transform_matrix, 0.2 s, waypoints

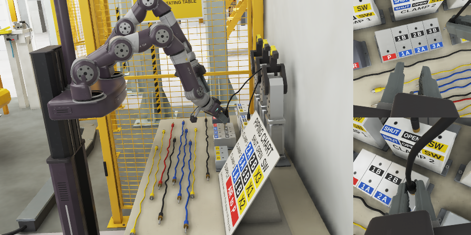R 586 28 145, 54 44 -72, 59 -81 -5, 14. L 511 164 248, 39 -19 -90, -41 -91 1, 25. Base. Camera 521 -1586 702, -8 95 -31, 99 6 -8
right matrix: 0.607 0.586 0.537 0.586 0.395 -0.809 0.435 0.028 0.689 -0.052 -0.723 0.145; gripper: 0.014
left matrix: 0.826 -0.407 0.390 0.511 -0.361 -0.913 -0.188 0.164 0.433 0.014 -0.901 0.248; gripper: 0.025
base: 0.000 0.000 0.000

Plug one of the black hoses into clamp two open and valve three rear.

right matrix: 0.558 0.588 0.586 0.599 0.397 -0.809 0.433 0.039 0.729 -0.009 -0.685 0.128; gripper: 0.000
left matrix: 0.831 -0.409 0.377 0.490 -0.364 -0.912 -0.187 0.165 0.421 0.018 -0.907 0.253
